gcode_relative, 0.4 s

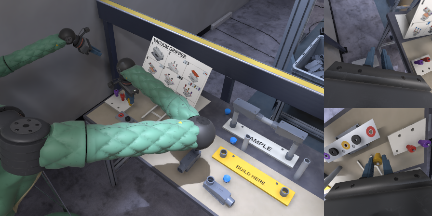R 678 -147 134, 1 0 -100, 38 92 0, 24. L 898 222 158, 55 -45 -70, -62 -78 1, 19. Camera -143 -794 1153, 60 34 -72, 49 -87 0

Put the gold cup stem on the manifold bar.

T1 G91 G1 X-37.8 Y-35.4 Z9.2 A0.1 B-0.3 C35.2 S0.0
T2 G91 G1 X-0.1 Y-0.7 Z0.2
